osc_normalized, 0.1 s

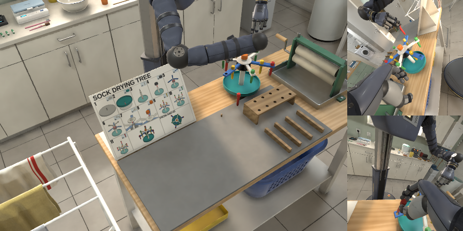R 367 -195 1117, -38 -3 -93, -48 86 16, 12, tips 15 33 124, 23 59 125, 6 60 125, -10 41 57, -21 40 52. L 405 159 1061, 0 0 -100, -20 98 0, 35, tips 15 -22 124, 23 -72 125, 6 -72 125, -10 -40 66, -21 -39 60. Base. Camera 685 -1387 1984, -32 63 -71, 91 41 -5

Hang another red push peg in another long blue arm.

[-0.003, 0.003, -0.006, 0.006, 0.004, 0.015, 1.00, 0.000, 0.000, 0.000, 0.000, 0.000, 0.000, 0.000, 0.000, 0.000, 0.000, 0.000, 0.000, 0.000, 0.000, 0.000, 0.000, 0.000, 0.000, 0.000, 0.000, 0.000, 0.27, 0.000, 0.000, 0.000, 0.000, 0.000, 0.000, 0.000, 0.000, 0.000, 0.000, 0.000, 0.000, 0.000, 0.000, 0.000, 0.000, 0.000, 0.000]
